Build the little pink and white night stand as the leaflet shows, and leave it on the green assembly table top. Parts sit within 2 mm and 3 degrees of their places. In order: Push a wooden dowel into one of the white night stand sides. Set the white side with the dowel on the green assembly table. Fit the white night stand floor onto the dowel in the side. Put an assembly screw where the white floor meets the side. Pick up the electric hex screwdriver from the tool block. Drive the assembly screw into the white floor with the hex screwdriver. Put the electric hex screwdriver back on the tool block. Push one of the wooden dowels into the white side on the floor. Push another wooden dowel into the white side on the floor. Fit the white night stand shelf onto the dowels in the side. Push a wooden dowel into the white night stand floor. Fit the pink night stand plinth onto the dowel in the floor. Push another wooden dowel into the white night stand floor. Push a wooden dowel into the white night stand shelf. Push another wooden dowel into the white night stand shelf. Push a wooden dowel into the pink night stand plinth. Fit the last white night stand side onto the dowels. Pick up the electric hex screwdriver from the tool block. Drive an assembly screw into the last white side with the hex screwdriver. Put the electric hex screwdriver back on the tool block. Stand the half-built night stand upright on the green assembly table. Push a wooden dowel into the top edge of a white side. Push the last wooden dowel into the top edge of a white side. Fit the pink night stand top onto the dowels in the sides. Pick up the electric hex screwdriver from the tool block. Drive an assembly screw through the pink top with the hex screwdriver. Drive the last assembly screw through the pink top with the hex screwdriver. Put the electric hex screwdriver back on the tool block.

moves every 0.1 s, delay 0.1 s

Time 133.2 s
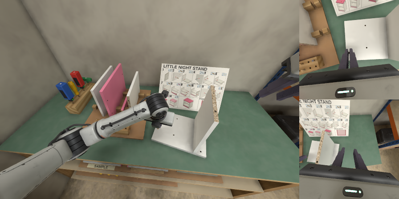C544 R598557322518588544594498466036e632528241 L515624336509594533596501472006e440583294 E506543

L551507490501505500500
L536512493
L519516497500502499500
L507513499
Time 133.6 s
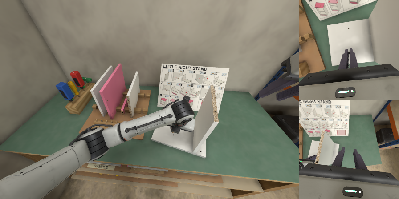C544 R598558322518588544594498466036e631528241 L531629333510594533595501467006e453583292 E506543

L501506500
hold
L500500500
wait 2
L500505500
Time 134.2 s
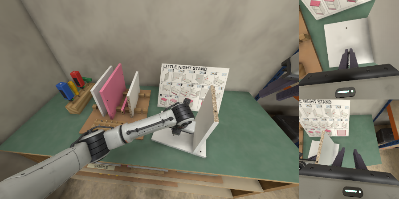C544 R598558322518588544594498466036e632528241 L532631333511594533594500467006e453583292 E506543

L501509501499500501500
L501510501
L501508500
L500509499
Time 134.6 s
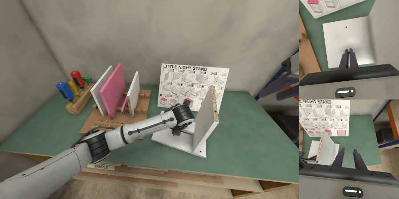C544 R598558322518588544594498466036e632528241 L532634333510594532594501467006e454584291 E506543

L500510500
L500512499
L500514499
L500513499
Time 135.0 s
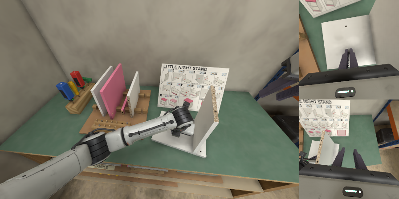C544 R598557322518588545594498466036e632528241 L532637333510594533594501467006e454585290 E506543

hold
hold
L500506499
L500502499499500500516
L500501499
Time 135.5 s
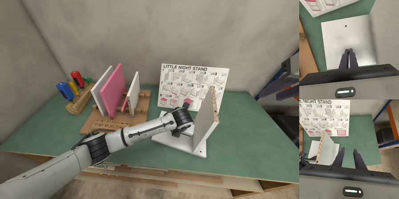C544 R598558322518588544594498466036e632528241 L532637333510594533594501467006e454585290 E506543

hold
hold
L499497500
L496483500e496493507
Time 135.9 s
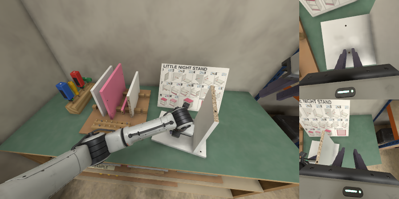C544 R598557322518588544594498466036e632528241 L532637333510594532594501467022e453585290 E506543

L490470501500501500500
L474474502501503499500
L459486503502505499500
L451493504503505499500
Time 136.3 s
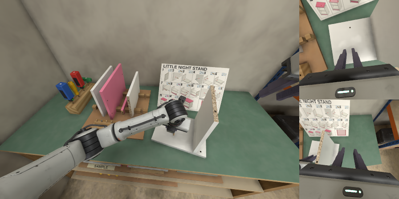C544 R598558322518588544594498466036e632528241 L521627334513593534593500463022e442584293 E506543

L450494503503505499500
L450494503502505499500
L450494503502505498500
L450494504502505498500e445493488
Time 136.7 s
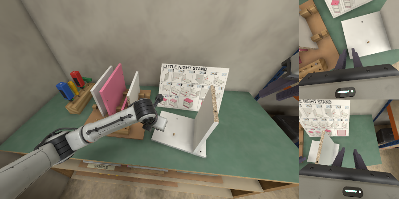C544 R598558322518588544594498466036e632528241 L499624335518591536590499456022e418585289 E506543

L450494504502505499500e447489486
L451493504503505499500e449487482
L451494503503505499500e450484477
L451494503502505499500
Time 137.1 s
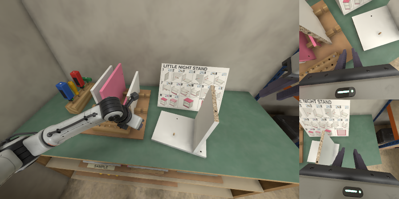C544 R598557322518588544594498466036e632528241 L477621336523589539586500449022e395579281 E506543

L451494503502505499500
L451494504503505498500
L453495504503505498500
L465502502
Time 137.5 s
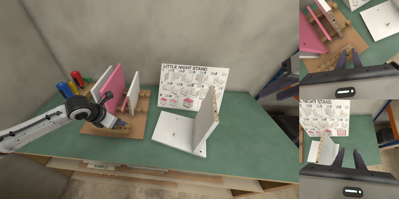C544 R598557322518588545594498466036e632528241 L454618338529587540581500442022e376568268 E506543

L478509501501502500500
L490508501
L496504501
hold
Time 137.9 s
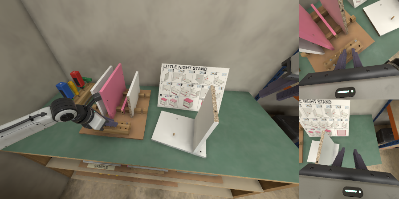C544 R598558322518588544594498466036e632528241 L450621338530586540580500440022e372565263 E506543

L500501500
hold
hold
L501508500
L501515500
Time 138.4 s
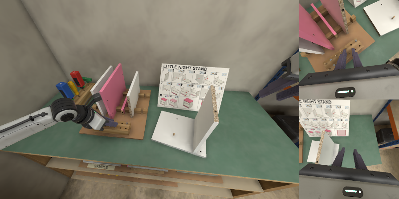C544 R598557322518588544594498466036e632528241 L450622338530587540580500441022e372565263 E506543

L500515500499500499500
L500510499
L500506499500500500500
L500502500
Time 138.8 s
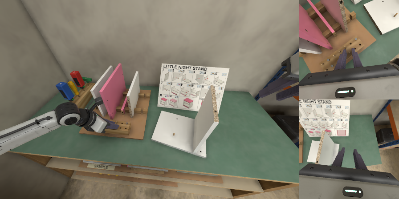C544 R598557322518588544594498466036e632528241 L450627338530587540580499441022e372567263 E506543

hold
L500500500500500500478
L500500500
hold
hold
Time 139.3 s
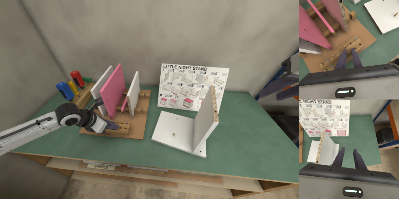C544 R598558322518588544594498466036e632528241 L450627338530587540580499441006e372567263 E506543

hold
hold
L500498500
L500486500
L503475501
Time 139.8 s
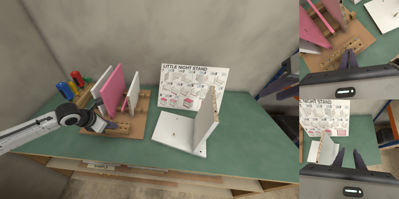C544 R598558322518588544594498466036e632528241 L450625338530587540580499441006e372566263 E506543

L519480505500501500500
L537491509500503500500
L548499512500503501500
L551503512500503501500
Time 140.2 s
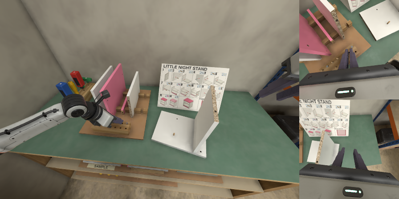C544 R598558322518588544594498466036e632528241 L464619342531587539578499438006e382572273 E506543

L552504512501504500500
L552503512501504499500
L552503513500503499500
L551504513500503500500e543505525
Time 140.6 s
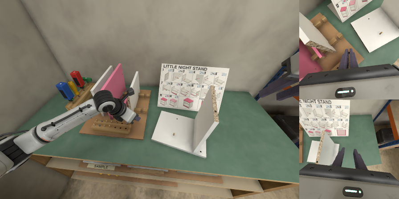C544 R598557322518588544594498466036e632528241 L487621347533587537575499434006e401580286 E506543

L551504512501504500500
L552503512501504500500
L552503512501504500500
L551503513501504499500
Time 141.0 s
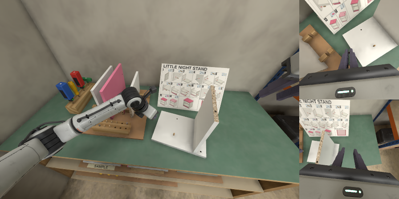C544 R598557322518588544594498466036e632528241 L510623353535587535571500429006e421580295 E506543

L551504513501504499500
L551504512500503500500
L551504512500503500500
L549506512501503499500
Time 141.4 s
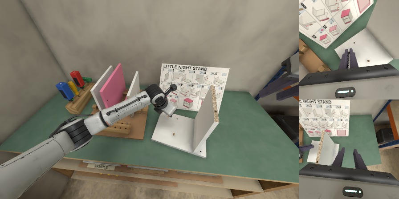C544 R598557322518588544594498466036e632528241 L532625358536587533567500426006e443576299 E506543

L533512509501502499500
L516516505
L505512503
L502505501
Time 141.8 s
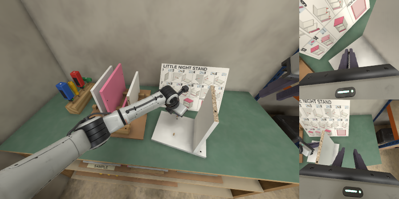C544 R598557322518588544594498466036e632528241 L542630361538586533565500424006e453575298 E506543

L500502500500501500500
hold
hold
hold
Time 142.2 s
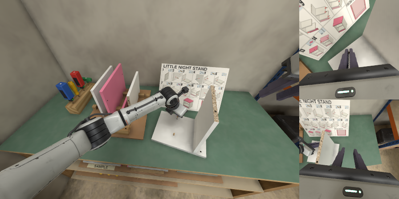C544 R598557322518588544594498466036e632528241 L542630361538587533565500424006e453575298 E506543

L499505500499500501500
L499509499
L500509499
L501509500
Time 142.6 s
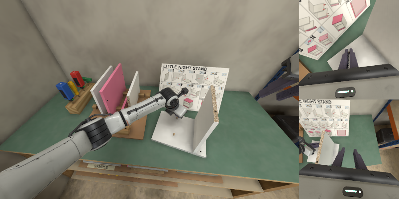C544 R598558322518588544594498466036e632528241 L542634360537587532565500424006e454575297 E506543

L501509500
L500511500
L499516500
L498520499
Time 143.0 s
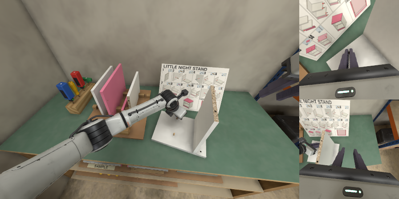C543 R598557322518588545594498466036e632528241 L543634361539586534565501424006e455576297 E506543

L497520498
hold
hold
hold
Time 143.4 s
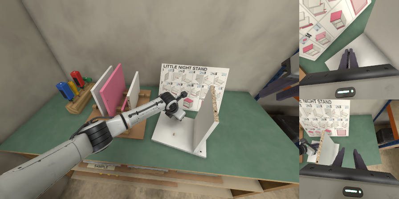C544 R598557322518588545594498466036e632528241 L542637361538586533565501424006e455577296 E506543

L499504499
L499502499498499501516
L499501499
hold
hold
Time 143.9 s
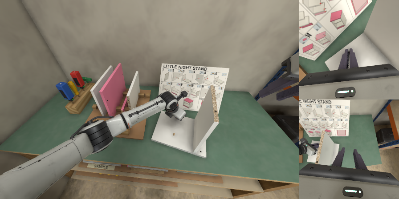C544 R598557322518588544594498466036e632528241 L542637361537587532565500424006e455577296 E506543

hold
hold
L500496500500500500514
L498482500e493494506
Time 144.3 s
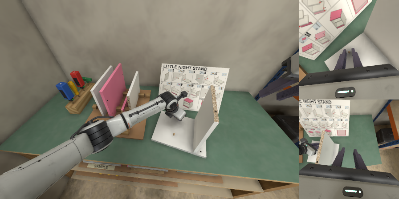C544 R598557322518588544594498466036e632528241 L542637360537587532565500424033e455576296 E506543

L493468500501499500500e486492509
L480464500502495499500e474497508
L466467501503491498500
L459470501503490498500
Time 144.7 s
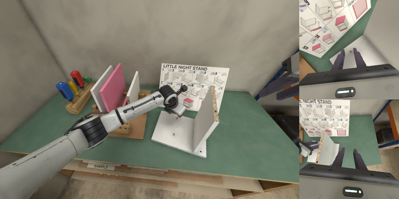C544 R598557322518588544594498466036e632528241 L536624360536586536569501428036e444575299 E506543

L458471500503489499500
L457471501503489499500
L457472501503489498500
L457472501503489498500
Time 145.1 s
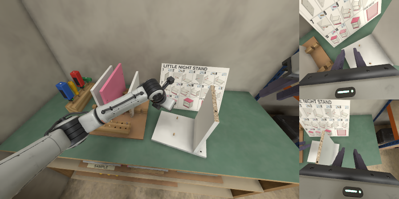C544 R598557322518588544594498466036e632528241 L515609361531582547581502442036e428576299 E506543

L457471500503489498500
L457471500503489499500
L457472501504489499500
L457472501504488498500e472492495
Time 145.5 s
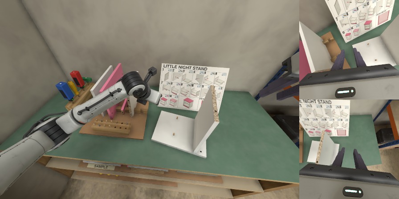C544 R598557322518588544594498466036e632528241 L499598360526579555589503454036e416575297 E506543

L456473500503488498500
L454476500504487498500
L454483500504486498500
L460498501505485498500
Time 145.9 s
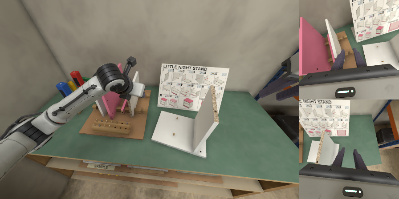C544 R598558322518588544594498466036e632528241 L476586360516574565597501474036e404572293 E506543

L469511501505485498500
L482511501503490499500
hold
L499501500
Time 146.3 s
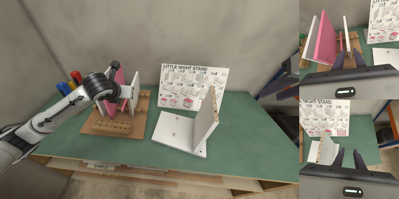C544 R598558322518588544594498466036e632528241 L468590361508571570599500489036e400575288 E506543

hold
L500500500
hold
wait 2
L502509509
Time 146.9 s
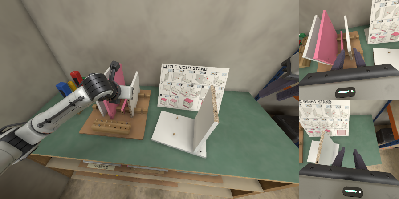C544 R598558322518588544594498466036e632528241 L468590361508571570599500489036e400575288 E506543

L503518519
L503524525
L503527527500500499500
L504529528
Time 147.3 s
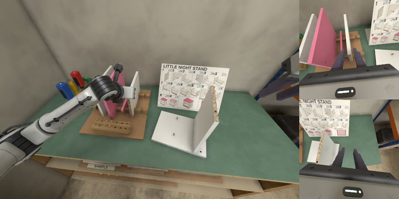C544 R598558322518588544594498466036e632528241 L469598369507571570599500489036e403578288 E506543

L504529528
L504528528
L503527527e511502505
L502519519
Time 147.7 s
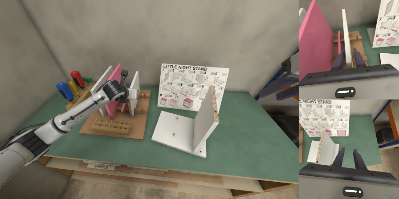C544 R598557322518588544594498466036e632528241 L470612383508571570599500489036e408579290 E506543

L501509510
L501503504
L500501501
hold
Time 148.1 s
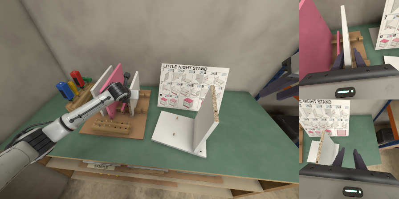C544 R598557322518588544594498466036e632528241 L471614386508571570599500489036e409580290 E506543

L500500500500500500464
L500500500
hold
hold
hold
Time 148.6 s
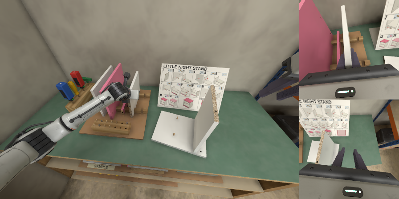C544 R598557322518588544594498466036e632528241 L471614386508571570599500489015e409580290 E506543

hold
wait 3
L501484500
L501469499500501500500
L504459498502504503500
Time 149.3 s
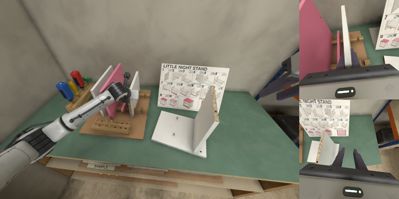C544 R598557322518588544594498466036e632528241 L471611385507572569599500489015e409577292 E506543

L508461494504508506500
L511468491505512508500
L510476490505513511500
L512479488505514511500
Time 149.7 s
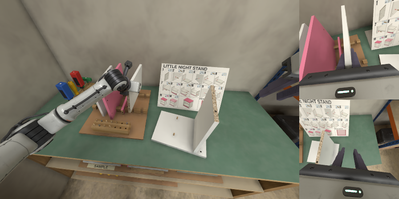C544 R598557322518588544594498466036e632528241 L474596381509570570595514474015e408572295 E506543

L513479488505515511500
L512480488504514511500
L512480488504514512500e498485507
L513479488505514511500
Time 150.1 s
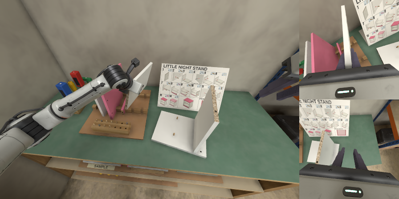C544 R598557322518588544594498466036e632528241 L479589377513569571585529457015e407567298 E506543

L513481488504514511500
L513483488504514511500
L513484489505514512500
L512486490505514512500
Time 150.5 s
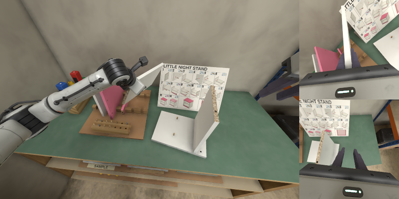C544 R598557322518588544594498466036e632528241 L485582372516568572567546442015e408561301 E506543

L513487490504514511500
L513489491505513511500
L513491491505513511500
L513492492505514511500
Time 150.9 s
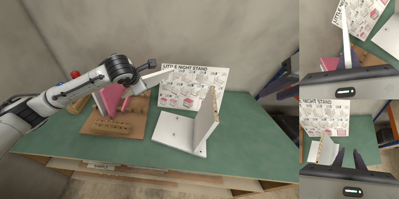C544 R598557322518588544594498466036e632528241 L491577367518567572543560433015e410557303 E506543

L514493493505514512500
L514493493505513512500
L513494492504513512500
L513494492504513512500
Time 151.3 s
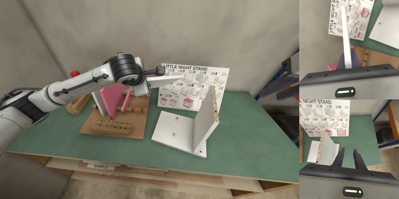C544 R598557322518588544594498466036e632528241 L497575364521567571512570430015e412552305 E506543

L513493493505513511500
L513494493505513511500
L513494493504513512500
L514494492504514512500
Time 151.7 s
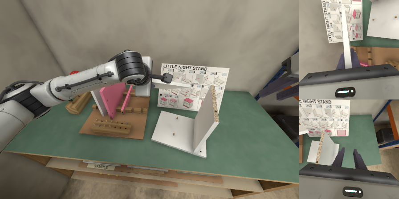C544 R598557322518588544594498466036e632528241 L502573361522567571488574434015e416547307 E506543

L513494493504513510500
L507496495503507506500
L502497498502502502500
hold
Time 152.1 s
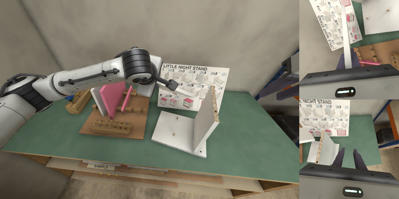C544 R598557322518588544594498466036e632528241 L506571359523568570469573439015e418545308 E506543

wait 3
R500499499
hold
R499499499
hold
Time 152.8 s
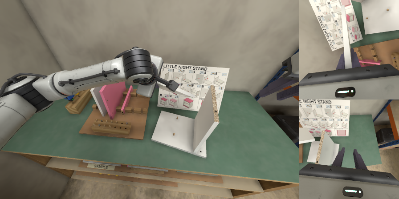C544 R597557322518588544594498466036e632528241 L506571359523568570469573440015e418545308 E506543

hold
hold
R492499506501495500540 L506497496502506505500
R484498513503489501540 L511496493503512510500
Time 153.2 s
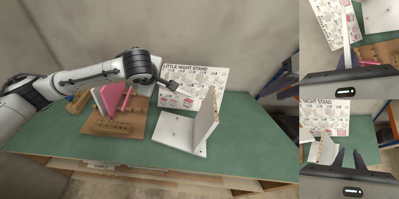C544 R596557323517587545595498468036e632527241 L507571358523568570464573441015e419544309 E506543

R481497515503487501540 L514497492504513512500
R481497515503487501540 L513498493505513512500
R481497516504487501540 L513500492505513512500
R481497516504488501524 L513501492505513512500
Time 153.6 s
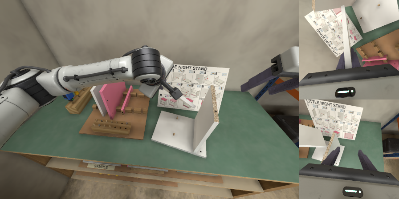C544 R588556330506585552599501488080e631528244 L513571355524569569440566455015e423539310 E506543

R480496515504488501500 L513503492505513512500
R480496515504487501500 L513504493505513512500
R481497514503487501500 L512505492504513512500
R481497514503487502500 L513505492504513512500e510489502
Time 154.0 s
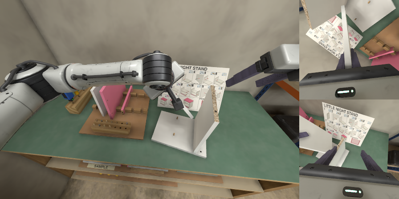C544 R579555337494583556600502507100e630528248 L519574352524569568420554473015e428536311 E506543

R481497514504487502500 L513505492505513512500
R481497514504488501500 L512506492505513512500
R480497514503488501500 L512506492505513512500
R480497514503487501500 L513506493505513512500
